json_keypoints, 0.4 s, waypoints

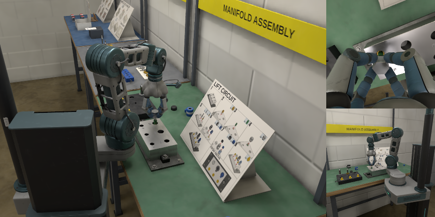R 247 -307 1022, 0 0 -100, -63 77 0, 25, tips 0 -22 157, 22 0 157, 0 23 157, -22 0 157. Base. Camera -922 -248 1701, 87 -7 -49, -7 -100 1
{"arm": {"points": [246.5, -307.1, 1141.6, 261.3, -324.6, 1021.6, 232.5, -289.4, 1021.6], "thumb": [0.0, -21.7, 156.8], "index": [22.1, 0.0, 157.2], "middle": [0.0, 22.8, 156.9], "ring": [-22.3, 0.0, 157.2]}, "base": [0.0, 0.0, 0.000]}

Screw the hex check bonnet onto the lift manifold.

{"arm": {"points": [264.0, -319.3, 1133.8, 262.9, -322.6, 1012.8, 243.4, -298.7, 1016.3], "thumb": [0.0, -6.6, 149.7], "index": [-1.0, 0.0, 144.8], "middle": [0.0, -0.4, 144.6], "ring": [0.8, 0.0, 144.8]}, "base": [-0.1, 0.0, 0.000]}
